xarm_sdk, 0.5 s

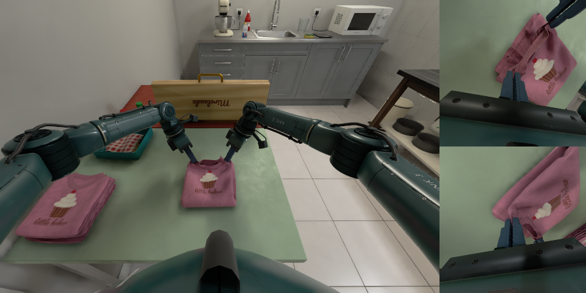R 566 -34 860, -13 38 -91, -86 41 30, 4. L 564 104 859, -13 -37 -92, -87 -41 29, 3. Base. Head 0 43. Camera 112 0 1345, 73 0 -68, 0 -100 0
right.set_servo_cartesian([566.0, -34.3, 860.4, 162.1, 16.1, -120.3])
right.set_gripper_position(28)
left.set_servo_cartesian([563.9, 104.1, 859.2, 162.7, -15.8, -59.8])
left.set_gripper_position(27)
base.move(0.0, 0.0, 0.0)
head.move(-0.1, 43.1)

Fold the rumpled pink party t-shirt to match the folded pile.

right.set_servo_cartesian([570.5, -35.0, 847.5, 162.6, 16.3, -120.1])
right.set_gripper_position(27)
left.set_servo_cartesian([569.1, 106.2, 846.5, 163.2, -16.1, -59.9])
left.set_gripper_position(29)
